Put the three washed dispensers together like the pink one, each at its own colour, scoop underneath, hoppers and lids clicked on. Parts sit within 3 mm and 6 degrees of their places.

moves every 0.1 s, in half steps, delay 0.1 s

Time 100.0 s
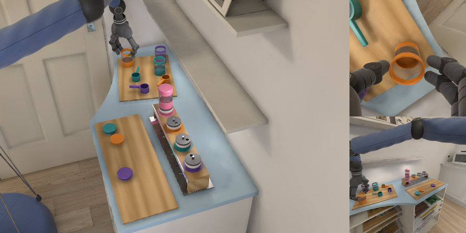C542 R438768672505599512414498552059t500459677i515540678m485540678e424649557

Rt500505500i500495500m500495500
Rt500505500i500495500m500495500
Rt500501500i500500501m500499500
Rt500511497i500493498m500493498
Rt500522493i500485496m500485496
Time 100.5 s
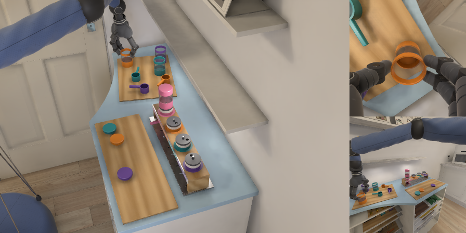C542 R438768672505599512414498552051t500463677i515536678m485536678e424649557

Rt500529490i500478494m500478494
R496496500i500479494
R496482496t500528491i500478494m500477494
R497468488
R497460460e513470469
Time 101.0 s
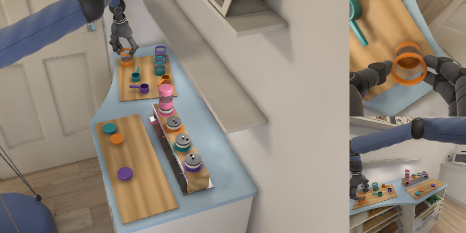C542 R438767672505599512414498552047t500466676i515535678m485535678e424648557

R496462428e529466439
R496464406e539468416
R495470398e539472410
R495472396
R493472396
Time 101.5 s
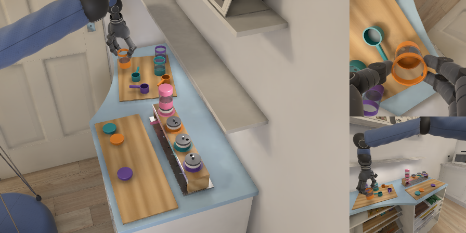C542 R437758653506599512414499552047t500466676i515535678m485535678e432639538

R493476394
R495476394e522480408
R497476396e518478406
R499476396e516482404
R503476395
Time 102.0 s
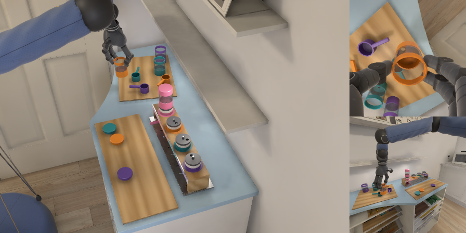C542 R437752625506599513414499552047t500466676i515535678m485535678e439632511

R507476395
R511476397
R516474398e500486402
R520474398e496486402
R524474400e494492400
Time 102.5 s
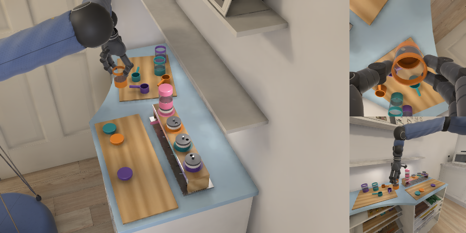C542 R439746600506599513414498552047t500466676i515535678m485535678e441628483

R530474403e490494401
R534474403
R538474404
R543474408
R547472412e479500415
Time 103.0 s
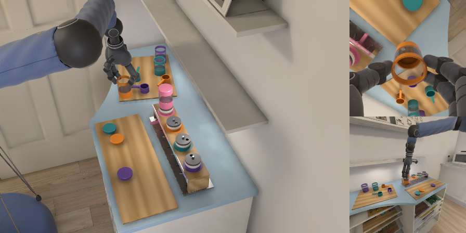C542 R449739570505599512414498552047t500466676i515535678m485535678e438626454

R551474413e477498422
R557476415e478502428
R564478420
R572482428
R581486437
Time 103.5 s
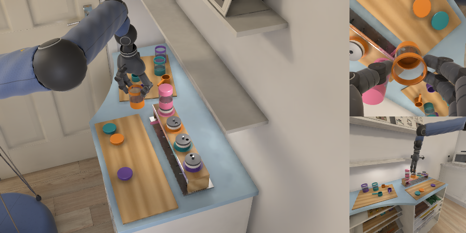C542 R464734546505599512414498551047t500466676i515535678m485535678e432626433

R588494451e497508486
R594502466e504506506
R593508486e514510525
R588512501e521512538
R573512508e521514540
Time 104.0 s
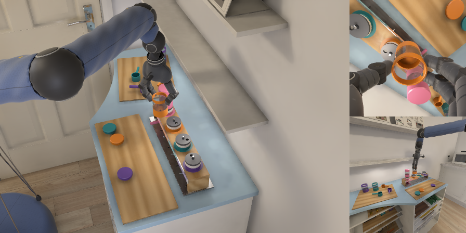C542 R488733534504599512414497551047t500466676i515535678m485535678e432629430

R549510512e517512533
R523504508e510508519
Re503500508
R496496502
hold
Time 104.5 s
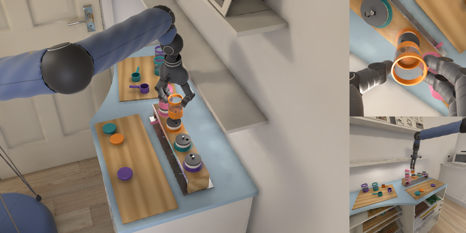C542 R500736536505599511414498552047t500466676i515535678m485535678e435630437

hold
hold
R496496502
hold
hold
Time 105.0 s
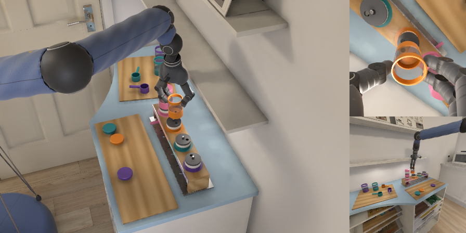C542 R500736536505599511414498552047t500466676i515535678m485535678e435630437

hold
R493498493500500502500
R489500485
R489504483502500502500
R491508489502500502500
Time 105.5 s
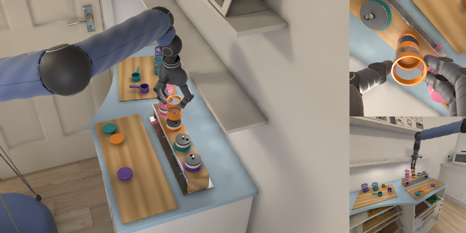C542 R499737534504599512414498552047t500466676i515535678m485535678e435630435

R496512494500500502500
R496510500
R496508502
R496508500
R496508500
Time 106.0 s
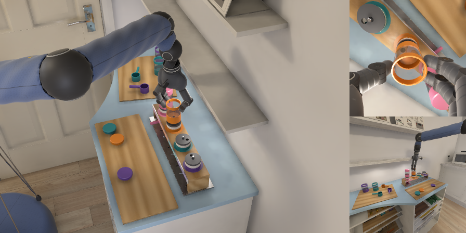C542 R499740533503599512414496552047t500466676i515535678m485535678e435632434

R496508500
R498504500
R498502500
R496504500
R496508500
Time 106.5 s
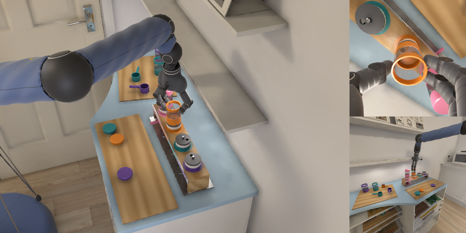C542 R499742533503599512414496552047t500466676i515535678m485535678e435633434

R496512500
R498518500
R498520500
R496522500
hold
